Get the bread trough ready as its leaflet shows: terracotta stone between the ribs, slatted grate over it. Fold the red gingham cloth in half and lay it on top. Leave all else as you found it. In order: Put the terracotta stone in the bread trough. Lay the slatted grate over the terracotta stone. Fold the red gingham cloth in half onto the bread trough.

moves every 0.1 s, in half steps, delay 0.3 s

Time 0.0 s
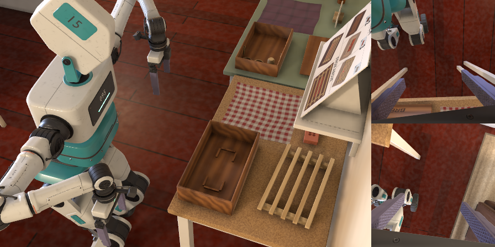C546 R439825451500600500473500404128e370757422 L474799599500600500527500596128e449729670

hold
R501498504502502500500
R504492514510510498500e495520497
R511480529522522497500e497542494
R513466543532530497500e499564492
R512456553540532500500e505578493
R511450555543528501500e514578496
R507454545537520502500e512566498
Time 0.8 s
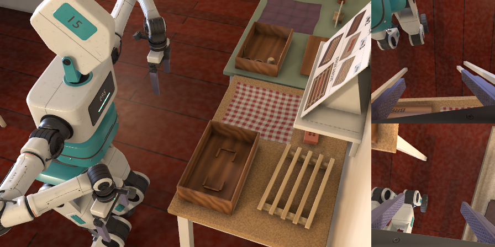C546 R441822455503599511462511408128e369762421 L474799599500600500527500596128e449729670

R503466532527512502500e510548500
R499484516514504502500e504520501
Re504504501
hold
hold
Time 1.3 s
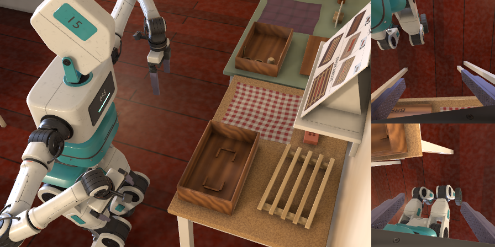C546 R443810467507591541445538425128e372780421 L474799599500600500527500596128e449729670

hold
L502500500498498500500
L510498500496492499500
L522496501489480498500
L537494502480466499500
L552494506472456500500e480550538
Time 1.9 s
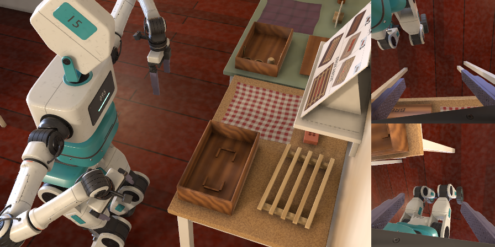C546 R443810467507591542446538425128e373781421 L475799599500600500526500597128e449729670

L562498508468446501500e478560540
L571502511464438504500e482576541
L577508514461434508500e486586539
L579516514458434515500e491596532
L577528510458436519500e496606525
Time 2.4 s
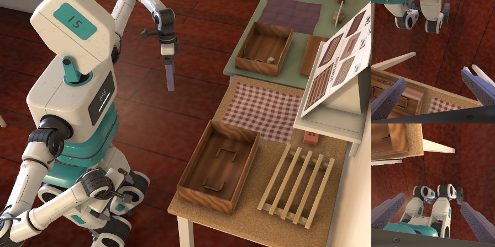C546 R443810467507591542446538425128e373781421 L486798600504598479492521597128e446740678

L571538503459442523500e501604516
L566544494463448524500
L556548483468456525500e515594494
L545550477472464525500e518590487
L536542474477472522500e520570483
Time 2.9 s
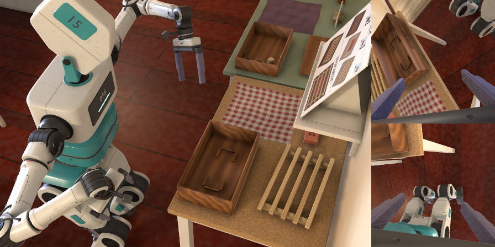C546 R443810467507591542446538425128e373781421 L506804603511584447435547560128e444767686

L526534476484480517500e518550483
L519522479490486512500
L508512489495492507500
L504504497
L500502500
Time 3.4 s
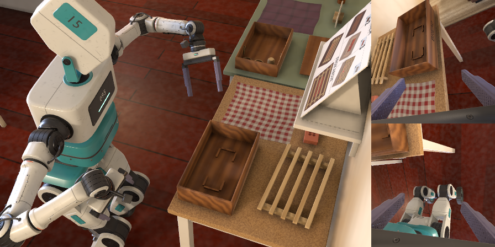C546 R443810467507591542446538425128e373781421 L518816597513572432412540525128e448787683

hold
hold
B500500501
B500500507
B500500518
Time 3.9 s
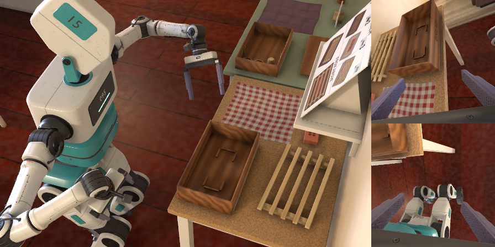C546 R443810467507591542446538425128e373781421 L519818595513571431410538521128e449789682

B500500530
R502500502 L500500502 B500500540
B500500549
L498500502 B500500557
B500500565
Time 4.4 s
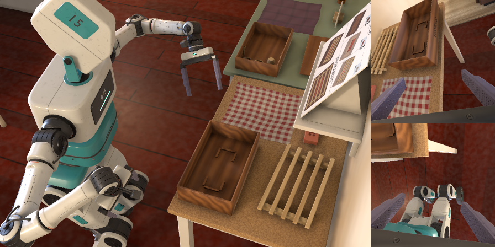C546 R449810471504591542451538422128e380781420 L516818604518571432409538515128e443789685

B500500570
B500500574
B500500577
B500500578
B500500577
